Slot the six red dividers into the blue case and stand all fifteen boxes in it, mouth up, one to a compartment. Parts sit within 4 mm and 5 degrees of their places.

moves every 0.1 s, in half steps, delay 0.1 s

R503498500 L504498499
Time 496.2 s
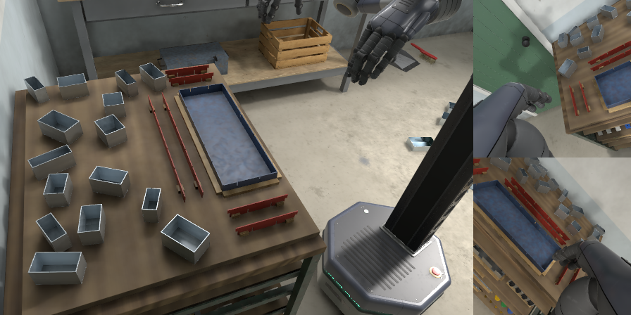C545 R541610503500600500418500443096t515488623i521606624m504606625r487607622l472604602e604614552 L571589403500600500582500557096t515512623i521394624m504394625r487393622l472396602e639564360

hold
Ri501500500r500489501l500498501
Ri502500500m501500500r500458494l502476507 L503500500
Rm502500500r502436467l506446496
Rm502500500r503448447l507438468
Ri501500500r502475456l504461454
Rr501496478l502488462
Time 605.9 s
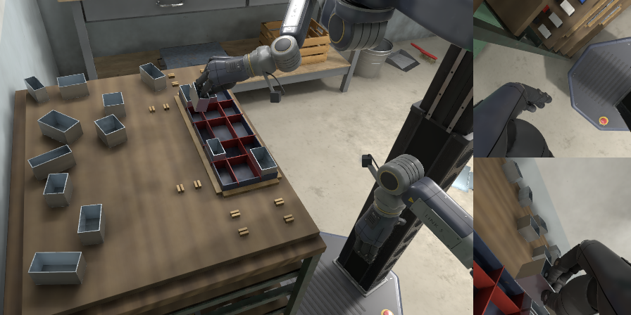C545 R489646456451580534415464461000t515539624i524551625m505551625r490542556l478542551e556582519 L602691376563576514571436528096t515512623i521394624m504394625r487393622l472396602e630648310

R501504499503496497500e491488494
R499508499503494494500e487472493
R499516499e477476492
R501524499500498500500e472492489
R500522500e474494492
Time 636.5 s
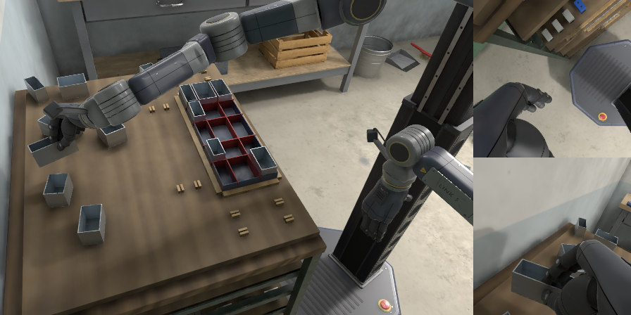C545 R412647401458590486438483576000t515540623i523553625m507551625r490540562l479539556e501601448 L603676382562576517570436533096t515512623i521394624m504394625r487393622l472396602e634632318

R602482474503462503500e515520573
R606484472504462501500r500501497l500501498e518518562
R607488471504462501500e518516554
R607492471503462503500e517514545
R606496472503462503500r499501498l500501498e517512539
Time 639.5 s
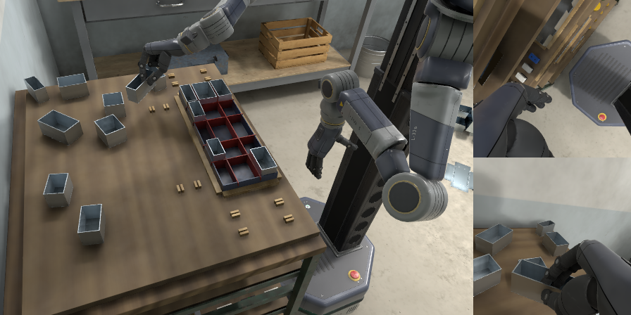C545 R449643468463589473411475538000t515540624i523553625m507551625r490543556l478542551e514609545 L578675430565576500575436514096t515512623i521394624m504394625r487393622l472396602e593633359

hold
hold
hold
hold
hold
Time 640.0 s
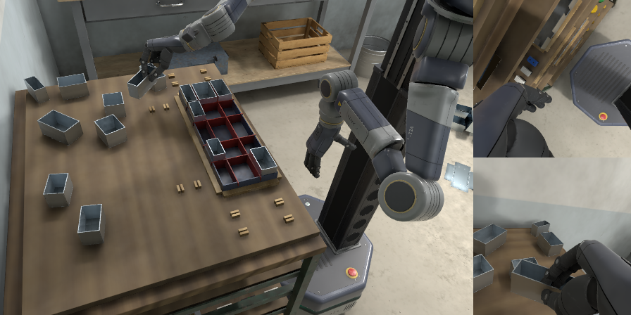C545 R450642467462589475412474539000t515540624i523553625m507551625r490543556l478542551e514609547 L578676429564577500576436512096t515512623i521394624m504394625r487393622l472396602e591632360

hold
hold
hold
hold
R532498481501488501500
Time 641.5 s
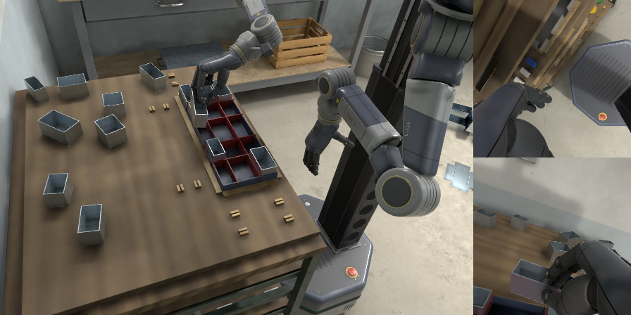C545 R491644443476588458408466482000t515540624i524553625m506552625r490543556l478542551e514610546 L578676430564576500576436512096t515512623i521394624m504394625r487393622l472396602e591632361

R511502494500494500500
hold
R501498501
R501500501
R500504500499492504500
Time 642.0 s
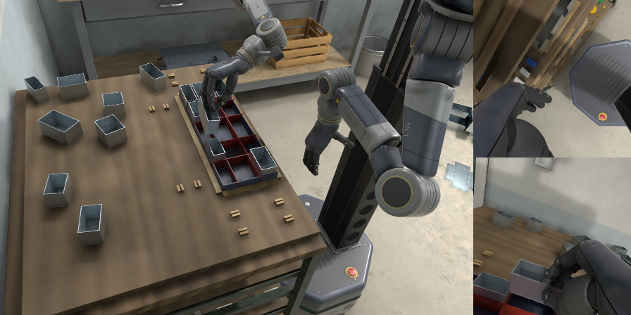C545 R496645440478587456409465476000t515540624i524553625m506552625r490543556l478542551e513610545 L578676430564576500576436513096t515512623i521394624m504394625r487393622l472396602e591632361

R499510501499486510500
R500520503499490507500
R501524501
R499522501
R497516503
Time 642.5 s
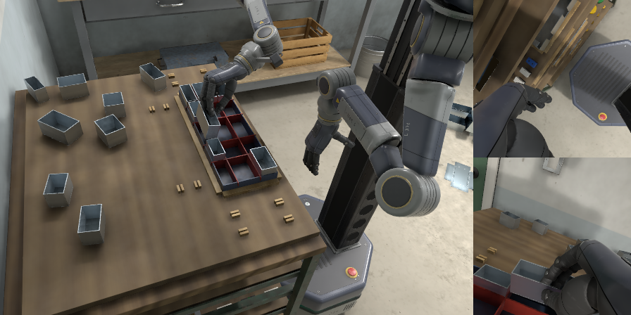C545 R495650440478586454413461470000t515540624i524553625m506552625r490543556l478542551e515610549 L578676431564576500576436513096t515512623i521394624m504394625r487393622l472396602e591632361

R499512501
R503512500
R510508498e497502494
R511502497
R506506497500500494500
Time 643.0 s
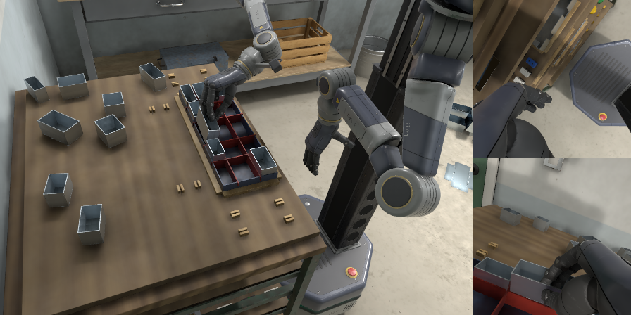C545 R495654440478586454413461470000t515540624i524553625m506552625r490543556l478542551e516611549 L578676430564576500576436513096t515512623i521394624m504394625r487393622l472396602e591632361

R497514500500498486500
R486520503498498476500
R483526503497500469500
R487522502500500475500
R493516499501500484500
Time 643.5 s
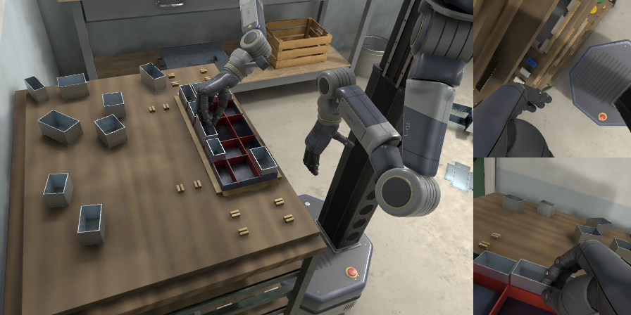C545 R493659440495588453407479470000t515540624i524553625m506552625r490543556l478542551e514607549 L578676430564576500576436513096t515512623i521394624m504394625r487393622l472396602e591632361

R497508500501500493500
hold
hold
hold
R500502500t500506498i499497499m500497499
Rt500499500i500499500m500499500
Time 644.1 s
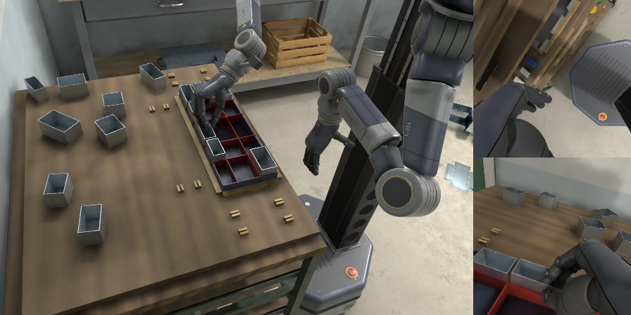C545 R493660440500588453406484469000t515541624i524553625m506552625r490543556l478542551e512605549 L578676430564576500576436512096t515512623i521394624m504394625r487393622l472396602e591632361

Rt500498500i500502500m500502500
Rt500497500i500503500m500503500
Rt499496500i500504500m500504500
R503496500t499491500i500508500m500511500r500499502l500499501
R503480500t499490500m500512499r500496503l501498505
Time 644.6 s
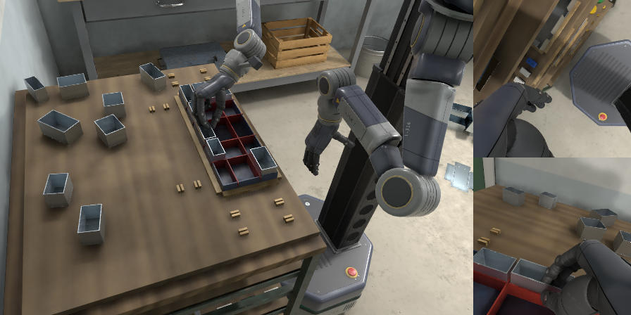C545 R492661440500588453406484469002t515538624i524556625m507554625r490543556l478542551e512605549 L578676430564576500576436513096t515512623i521394624m504394625r487393622l472396602e591632361

R494462500501500501500t500494500m499512499r500499505l500499503e479464496
R465460499513494504500m499509500r500499503l501498505
R435470495523490508500t500501501m500500501r500501505l501499504
R416480491527488512500t500501501m500497501r500499505l501499504
R409488492528486514500m501496501r500499505l500500502e453404445
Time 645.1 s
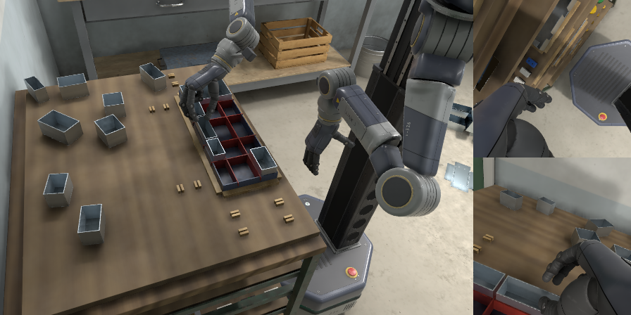C545 R485653440498592462408484464021t515530624i524563625m506568625r490541561l479539557e504592545 L578676431564576500576436513096t515512623i521394624m504394625r487393622l472396602e591632361

R405492494528486514500r500500502l500500501
R405496494527486515500m500499500r500500501l500500501
R407500495527486515500e478444439
R407502495527488518500e481456434
R407506495526488520500e485470435
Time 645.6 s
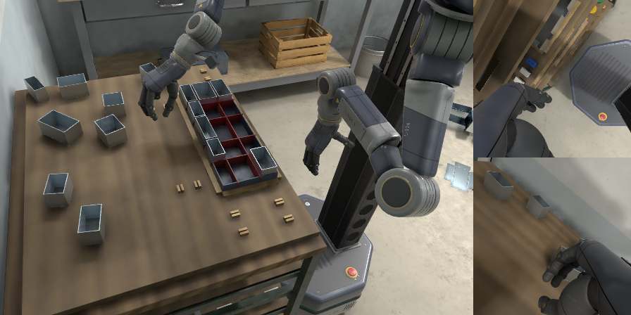C545 R458652439489599487416484448018t515530625i524563625m506564625r490540566l479539559e494570529 L578676430564576500576436512096t515512623i521394624m504394625r487393622l472396602e591632361

R411510494526486520500e488484435
R424510495521488518500e491504449
R441510498516492515500e494524472
R470508502e497524492
hold
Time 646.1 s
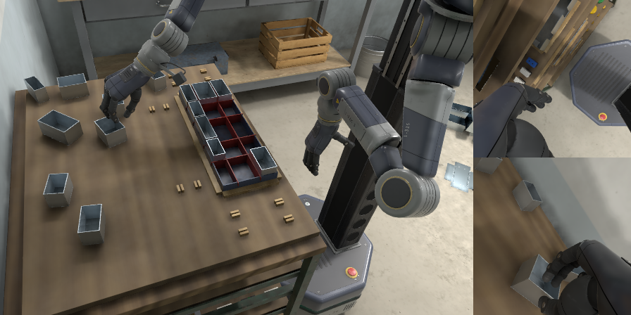C545 R434655438474596506425484435018t515530625i524563625m506564625r490540566l479539560e491568515 L578676430564576500576436512096t515512623i521394624m504394625r487393622l472396602e591632361

hold
hold
R503500500501500501500
hold
Re500512506
